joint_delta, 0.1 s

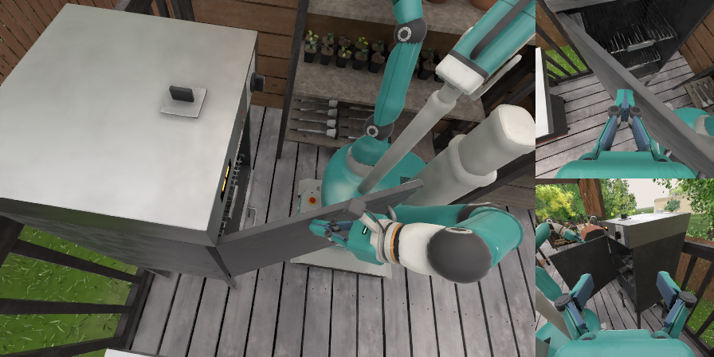R joints 38 -1 56 77 109 116, 357 -312 1205, 45 89 -7, 89 -45 -8, 96. L joints 18 -20 71 12 88 138, 331 356 1104, 68 -25 -69, -35 -94 0, 0. Torso joints 258. Camera 434 525 1627, 2 -44 -90, -99 -15 5

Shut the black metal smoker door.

L478502503489496511500
